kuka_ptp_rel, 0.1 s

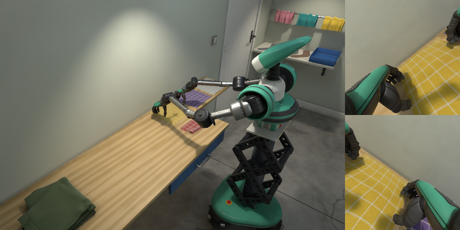R joints 66 -1 -54 45 25 -61 42, 675 19 904, 0 7 -100, 100 1 0, 57, tips 15 11 124, 21 83 126, 4 83 126, -13 83 121, -28 85 109. L joints 61 29 -48 57 49 -56 14, 685 234 902, -1 -7 -100, -100 9 1, 57, tips 15 -11 124, 21 -83 126, 4 -83 126, -13 -83 122, -27 -85 109. Torso joints 304. Base. Camera -337 1403 1924, 51 -65 -56, -78 -62 1

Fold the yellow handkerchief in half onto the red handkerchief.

R: PTP_REL {A1 0.10, A2 -0.31, A3 -0.83, A4 -1.16, A5 0.40, A6 1.03, A7 0.26}
R: GRIP(56.3)
L: PTP_REL {A1 -0.29, A2 -0.28, A3 -0.06, A4 -0.58, A5 -0.08, A6 0.64, A7 -0.20}
L: GRIP(56.9)
